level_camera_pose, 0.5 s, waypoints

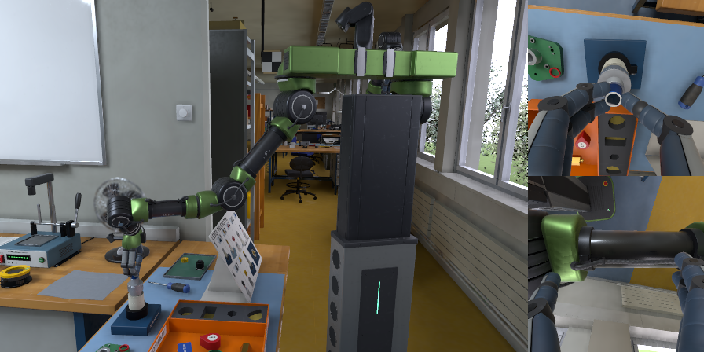R 538 -68 1495, 0 100 0, -18 0 98, 126, tips 0 -75 145, 12 74 147, -12 74 147. L -424 528 1100, 0 100 0, 12 0 99, 10, tips 0 14 145, 12 -15 146, -12 -13 146. Base. Camera 1558, 0 18 98, 100 -1 0
R634483624500600500482500598126t500500500i500500500m500500500 L394632525500600500512500599010t500500500i500500500m500500500 B500500500

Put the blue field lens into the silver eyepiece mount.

Rt500501500 L394633525500600500512500599000t500493497i500506498m500507497
